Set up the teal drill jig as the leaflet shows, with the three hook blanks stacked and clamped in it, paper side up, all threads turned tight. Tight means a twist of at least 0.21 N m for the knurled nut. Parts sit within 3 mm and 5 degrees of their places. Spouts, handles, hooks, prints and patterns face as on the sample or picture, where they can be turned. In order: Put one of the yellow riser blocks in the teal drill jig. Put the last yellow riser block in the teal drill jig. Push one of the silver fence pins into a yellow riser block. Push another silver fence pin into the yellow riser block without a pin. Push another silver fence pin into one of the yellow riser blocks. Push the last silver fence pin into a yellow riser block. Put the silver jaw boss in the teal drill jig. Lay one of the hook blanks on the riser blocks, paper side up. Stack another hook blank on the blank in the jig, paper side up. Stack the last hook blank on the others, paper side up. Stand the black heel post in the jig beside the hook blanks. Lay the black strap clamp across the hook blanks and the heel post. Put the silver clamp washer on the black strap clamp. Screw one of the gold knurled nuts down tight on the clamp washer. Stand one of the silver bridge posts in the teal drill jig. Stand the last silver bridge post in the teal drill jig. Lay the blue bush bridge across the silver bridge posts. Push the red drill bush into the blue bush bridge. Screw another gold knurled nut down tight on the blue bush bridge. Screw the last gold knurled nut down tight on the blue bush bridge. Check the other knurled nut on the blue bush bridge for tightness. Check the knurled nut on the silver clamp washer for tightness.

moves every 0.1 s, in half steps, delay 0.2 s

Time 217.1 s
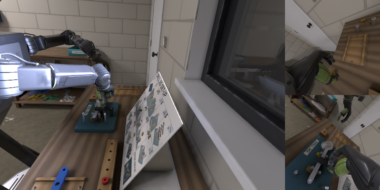C525 R453596426501600504494496600017t515531624i524563625m507564625r490542557l478541552e414535340 L434589515500600500432500426040t515481624i523425625m506425625r490459565l478461560e365536554

hold
hold
Rt502507498
hold
R499498498
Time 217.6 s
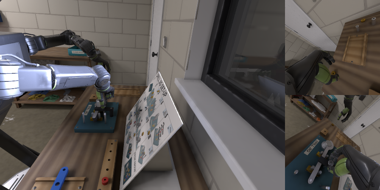C525 R453597426501600504494496600017t515531624i524563625m507564625r490542557l478541552e414536340 L434589515500600500432500426040t515481624i523425625m506425625r490459565l478461560e365536554

R499502498
R497508499
R497510499
R497510499
R497508499
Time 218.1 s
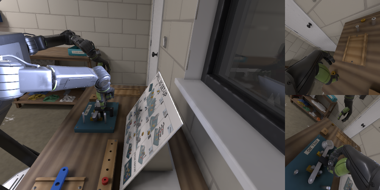C525 R453599426501600504494496600017t516531624i524563625m507563625r490542557l478541552e414536340 L434589515500600500432500426040t515481624i523425625m506425625r490459565l478461560e365536554

R497506499
hold
Rt500507499m499498500
hold
hold
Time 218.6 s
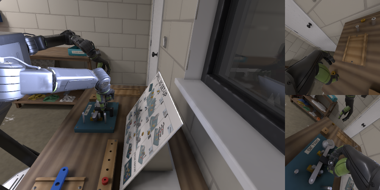C525 R453600426501600504494496600017t516531624i524563625m507563625r490542557l478541552e414537340 L434589515500600500432500426040t515481624i523425625m506425625r490459565l478461560e365536554

Rt500506498i500497499 L497500503
R499498498t500502500i500499500m500499500 L492506509
Rt500499500i500501500m500501500 L484514522502492499500
R497496499t500497500i500503500m500503500 L479520532502482499500
R497490497t500495500i500505500m500505500 L480522534500472500500
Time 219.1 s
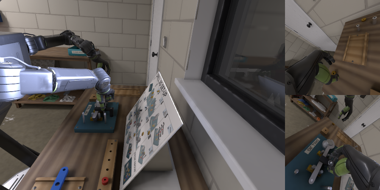C525 R453600426501600504494496600018t515531625i524564625m506564625r490542557l478541552e414537340 L433590517500600500433500426040t515481624i523425625m506425625r490459565l478461560e363536554

R499478496t500490499i500508500m500508500r500500503l500498502 L481522532500466500500
R499464492t500492500r500499504l500499504e496480493 L482522527500464500500
R497454484500496500500t500496500e495476491 L483524525500464500500
R493462468500484500500m501501500r500500502l500500503e493488485 L485528524502466499500
R492478456501472502500r500500502 L484534522502468499500
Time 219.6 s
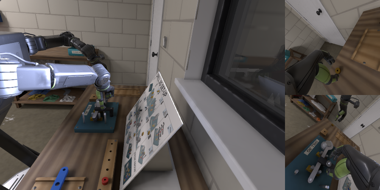C525 R453593424501600504493496600037t515521625i524572625m506572625r490541561l478540556e413533339 L428597527500600500459500409040t515481624i523425625m506425625r490459565l478461560e361539555

R493486454501466502500r500500502l500500502 L487538519500474500500
R493490456500464500500r500500502 L492540513500484500500
R495494460498462501500r500500502 L494530506
R493494460498462501500r500500502 L496514499500498500500
R493494460500462500500l501499501 L497504499
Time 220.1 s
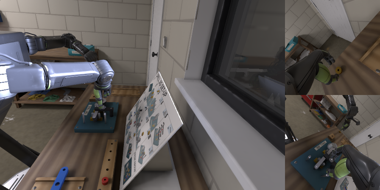C525 R451590414499600504467496594037t515521625i524573625m507573625r490541564l478540558e412535336 L426607531500600500478500402040t515481624i523425625m506425625r490459565l478461560e362541554

R493494460500462500500r500499501
R493496462498464501500
R493496460497464499500 L499496498
R493496460499462498500
R495496460500462500500
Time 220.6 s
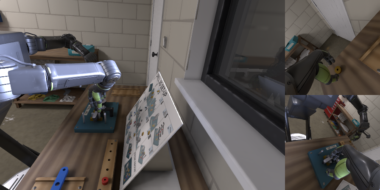C525 R450589403498600503434497575037t515521625i524573625m507573625r490540566l479539559e413536338 L426608531500600500478500402040t515481624i523425625m506425625r490459565l478461560e363542554

R493496460498462501500
R492496458497462499500
R494496458499464498500
R494498458500464500500
R492498456498462501500
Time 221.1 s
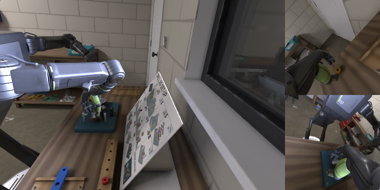C525 R449588392499600502412498547037t515521625i524573625m507573625r490540566l479539559e414536339 L426608531500600500478500402040t515481624i523425625m506425625r490459565l478461560e363542554

R491498455497462499500
R493496454499464498500e499486498
R492496452500464500500e497472499
R491496448500462500500e494466496
R490498446499462498500e490464491
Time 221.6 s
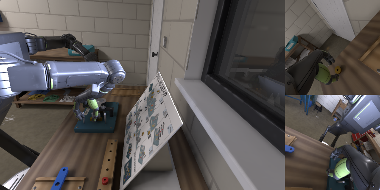C525 R447588382499600501402499518037t515521625i524573625m507573625r490540566l479539559e414535339 L426608531500600500478500402040t515481624i523425625m506425625r490459565l478461560e363542554

R491498442499462498500e489470487
R491498436500462500500e486470484
R488498422500464500500e480472473
R487498412500468500500e474482460
R486498410500478500500e472494455
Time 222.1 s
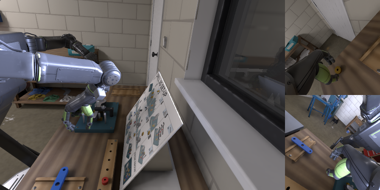C525 R445588366499600500402499482037t515521625i524573625m507573625r490540566l479539559e410526335 L426608531500600500478500402040t515481624i523425625m506425625r490459565l478461560e363542554

R487498418500490500500e473498458
R491498442
R495498468
R497498486
hold
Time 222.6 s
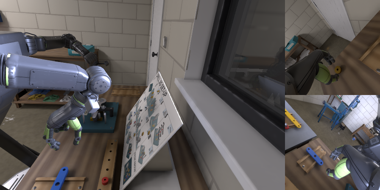C525 R442588346500600501405500469037t515521625i524573625m507573625r490540566l479539559e403523324 L426608531500600500478500402040t515481624i523425625m506425625r490459565l478461560e363542554

hold
hold
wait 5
L497502499
L497506499
L499516496
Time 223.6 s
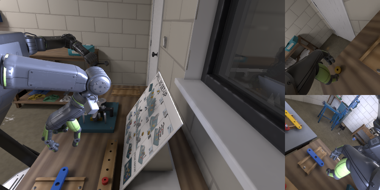C525 R442588345500600500405500469037t515521625i524573625m507573625r490540566l479539559e403523323 L426608531500600500478500402040t515481624i523425625m506425625r490459565l478461560e363542554

L501524496
R497500499 L499526498
L497520499
L497512499
L497506499
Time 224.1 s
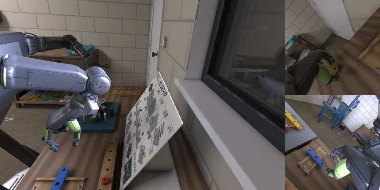C525 R442588345500600500405500469037t515521625i524573625m507573625r490540566l479539559e403523323 L426614531500600500478500402040t515481624i523425625m506425625r490459565l478461560e364544554

hold
hold
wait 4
L500498500t500495500i500504500m500505500
hold
Lt500495500i500504500m500505500
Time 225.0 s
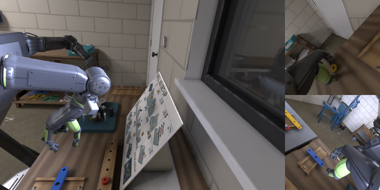C525 R442588345500600500405500469037t515521625i524573625m507573625r490540566l479539559e403523323 L426616531500600500478500402040t515480624i523425625m506425625r490459565l478461560e364544554

Lt500496500i500504500m500505500
Lt500496500i500504500m500505500
Lt500496500i500504500m500505500
Lt499500500i500504500m500500499
L497496499i500504500m500499499
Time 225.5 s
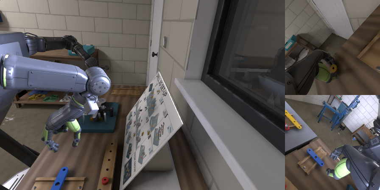C525 R442588345500600500405500469037t515521625i524573625m507573625r490540566l479539559e403523323 L426616531500600500478500402026t515474625i523433625m506434626r490459565l478461560e365544554

L500490500t500496499i500500499m500502499
L499480498t501490498i500501499m500505499r500500499l501500499
L501466485t501489497i500501499r500500497l501500497e506484500
L504452467t501493498
L507446439t501493498i499503499m500506498r500500497l500500497
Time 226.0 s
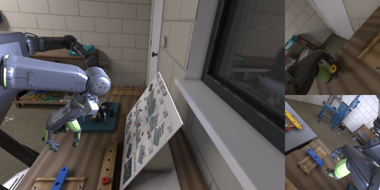C525 R442588345500600500405500469037t515521625i524573625m507573625r490540566l479539559e403523323 L426613531500600500478500402024t515472624i524434625m506433625r490459565l479461559e364544554

L512448416500498500500t501492499i499504500m500507498r500500497
L516456404500496500500t500490498i499505500m500508498l500499498
Re501498502 L518460399500496500500t500488497r500500497l501499498e587476445
L520464396500496500500t500486496i499505498m500508497l501499498e591454431
L522468396500494500500t501485496r500499497l500499498e587438420
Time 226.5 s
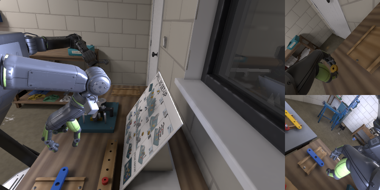C525 R442588345500600500405500469037t515521625i524573625m507573625r490540566l479539559e403523323 L429601511500600500480500402023t516472624i523435625m506434626r490459560l479460555e377540548

L524472397500492500500l500500498e582438407
L525474399500492500500i500505499l500499498e571434398
L526474396498490501500t500486496r499499499e560432391
L527478398498490501500e549438384
L531482399500490500500e541458385
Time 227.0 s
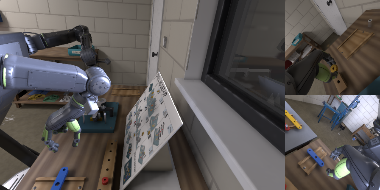C525 R442588345500600500405500469037t515521625i524573625m507573625r490540566l479539559e403523323 L436593483500600501486501401023t516472624i524435625m507434626r490459557l479459551e399525525

L531486399500490500500e538496394
L530490397499488498500
L531492399499488498500
L531496399500490500500m499509496r500499499
L529500399499492498500
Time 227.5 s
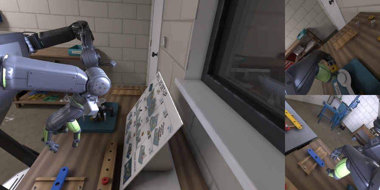C525 R442589345500600500405500469037t515521625i524573625m507573625r490540566l479539559e403523323 L444590454500600501497501400022t516472624i524435625m507434626r490458557l478458551e410518495

L525504407499494498500e508556406
L522508421499494498500e504570418
L514510442e498554433
L509508465
L503506484
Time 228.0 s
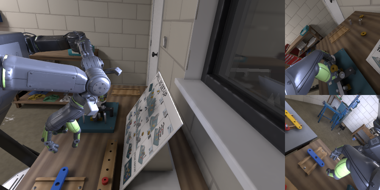C525 R442589345500600500405500469037t515521625i524573625m507573625r490540566l479539559e402523323 L451591429499600501504501400022t516472624i524435625m506434625r490457556l478458551e413530468

L500506494
hold
hold
hold
hold
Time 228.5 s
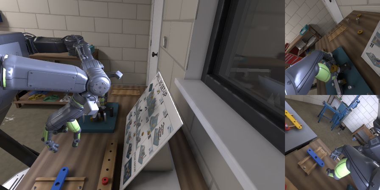C525 R442588345500600500405500469037t515521625i524573625m507573625r490540566l479539559e403523323 L453593425500600501504501400022t516472624i524435625m506434625r490457556l478458551e412534462

hold
L496496506
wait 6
L499498503499500503500
L501500502498500505500
L501502502499500511500
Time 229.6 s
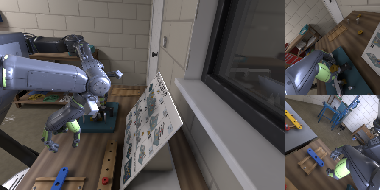C525 R442588345500600500405500469037t515521625i524573625m507573625r490540566l479539559e403523323 L452593425500600501504501400022t516472624i524435625m506434625r490457556l478458551e413534462

L501504502498500513500
L500504500499500509500
L499504503499500504500e497504486
L497504503t499491498i499502499m500507497e498498488
L497504503
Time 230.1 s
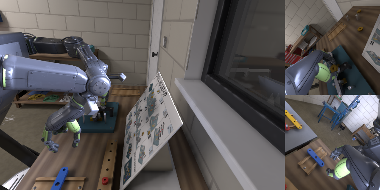C525 R443588345500600500405500469037t515521625i524573625m507573625r490540566l479539559e403523323 L453594425491600500504500400022t516472624i524435625m506434625r490457556l478458551e412536459

L496504501
L497504503
hold
hold
hold
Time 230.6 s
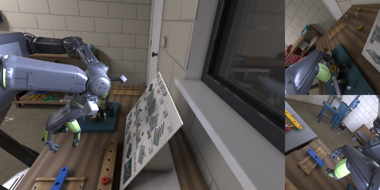C525 R442588345500600500405500469037t515521625i524573625m507573625r490540566l479539559e403523323 L453596425491600500504500400023t515473624i523435625m506434625r490457556l478458551e412536459

L496500501
L496502501500502500500e499514498
L496502501500522500500e504512511
L496500501500546500500e507506532
L496498499500574500500t500488497i500504499m500508497e510500547
L496500499500596500500t500487497m500509497e510498566
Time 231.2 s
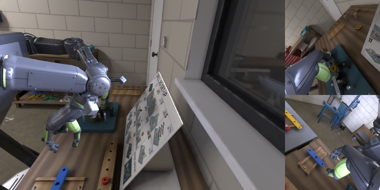C525 R443588345500600500405500469037t515521625i524573625m507573625r490540566l479539559e403523323 L453596425491600500498500400023t516472624i523435625m506434625r490457556l478458551e412537460

L496498499498608501500t499486496i499505499e509496577
L496498499498608501500
L496500499500608500500m500510496
L496500499500608500500e494496589
L494498500500608500500
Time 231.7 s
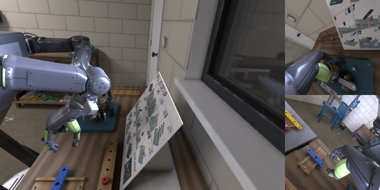C525 R442588345500600500405500469037t515521625i524573625m507573625r490540566l479539559e403523323 L453596425494600506423500436022t516472624i523435625m506434625r490457556l478458551e415535479

L494500500500608500500
L494500500498608501500
L494500502498606501500e475502580
L494500502498596501500
L494500502500586500500
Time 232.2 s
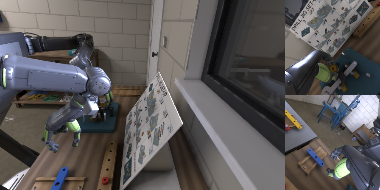C525 R442588345500600500405500469037t515521625i524573625m507573625r490540566l479539559e403523323 L453596425502600509405499531022t515472624i523436625m506434625r490457556l478458551e411535503

L496500501500578500500
L496498501497574499500
L496498501498570501500
L498500501500572500500t500488497i500502500m500508497e504550492
L498500501500578500500t500487497m500509497e506578479
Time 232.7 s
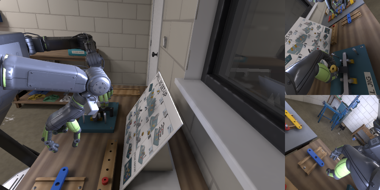C525 R442588345500600500405500469037t515521625i524573625m507573625r490540566l479539559e402523323 L452596425508600504455500590022t515473624i523436625m506435625r490457556l478458551e407536514

L499500503500584500500t500486496i500503499e511578458
R498498501 L499502503500594500500t499485496
L499502503500602500500
L498500501500594500500
L498500501500574500500
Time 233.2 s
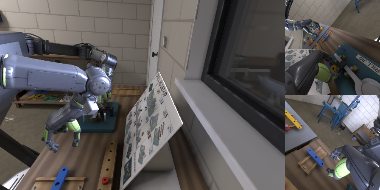C525 R442588345500600500405500469037t515521625i524573625m507573625r490540566l479539559e403523323 L452596425509600497528500596022t516473624i524436625m506435625r490457556l478458551e410551506

L496500501502546499500
L496500499502522499500
hold
hold
L496500499502498499500t498490498i499502500m500506498
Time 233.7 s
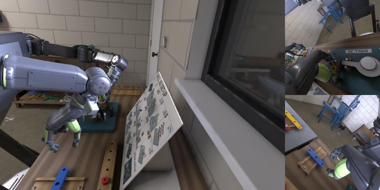C525 R443588345500600500405500469037t515521625i524573625m507573625r490540566l479539559e402523323 L452596426506600492575501566022t517473624i524436625m507435625r490457556l478458551e413551490

Lt499497500i500501500m500502500
L497500499502496499500t500501500i500499500m500499500
L498500501503492501500t500503500i500496500m500496500
L496500501503476501500e495500523
L496498501502454499500i500498500
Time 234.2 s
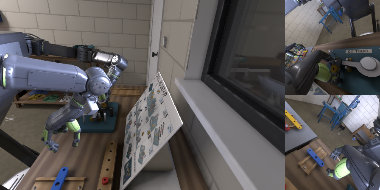C525 R442588345500600500405500469037t515521625i524573625m507573625r490540566l479539559e402523323 L452596425506600493574500568026t517476625i524435625m507435625r490457556l478458551e413551490

L497496503502426499500
L497496503501404502500e476498584
L496494501499400503500r500501501l500501501
L497494499498406501500t499500499i500499500m500499500r500501502l500500503
L497496499498412501500r500502506l500501503
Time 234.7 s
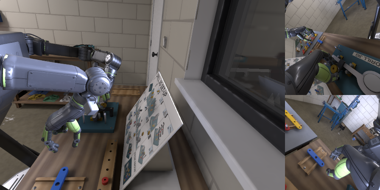C525 R442588345500600500405500469037t515521625i524573625m507573625r490540566l479539559e402523323 L452597425507600499530499595030t517477625i524432625m507431625r490457556l478458551e410551505

L497496499498418501500i500498501r500501504l501502506
L497496499499420503500t499500500
L498496501499418503500i500499500r500501503l500500503
L500498500498418501500l500500502
L500498500498414501500r500501503
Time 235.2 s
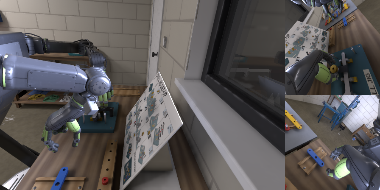C525 R442588345500600500405500469037t515521625i524573625m507573625r490540566l479539559e402523323 L452596425505600503452499588032t516477624i524430626m507430625r490459561l479461557e407545514

L500498500498404501500r500500502
L500498500498394501500
L500498500498390501500r500499501e525502420
L501498502498392501500
L501498502497392499500
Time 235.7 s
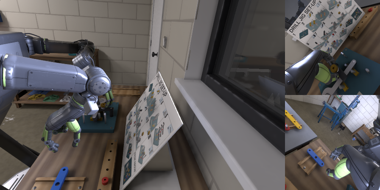C525 R442588345500600500405500469037t515521625i524573625m507573625r490540566l479539559e402523323 L452596425500600504401500511032t515477624i524430625m507430625r490460565l478461559e412545500

L497502503498392501500e513492403
L497502503500390500500e508462404
L499498503499390498500e502476406
L499498503499392498500e497490410
Re500506500 L497500503499402498500e492486420
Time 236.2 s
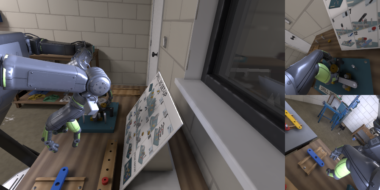C525 R442588345500600500405500469037t515521625i524573625m507573625r490540566l479539559e403523323 L453596425499600501437500422032t515477624i524430625m507430625r490460566l478461559e415542476

Re503504501 L497498503501420497500e491478436
L499498503499446498500e491482455
L499500503499476498500
hold
L497498503500500500500
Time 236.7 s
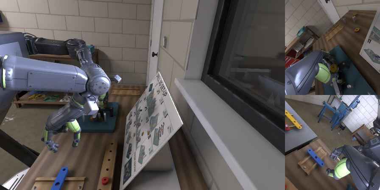C525 R442588345500600500405500469037t515521625i524573625m507573625r490540566l479539559e402523323 L453597425500600500502500400032t515477624i524430625m507430625r490460566l478461559e413538463

hold
L496498501
Lt500496500i500504500m500504500
hold
Lt500496500i500504500m500504500
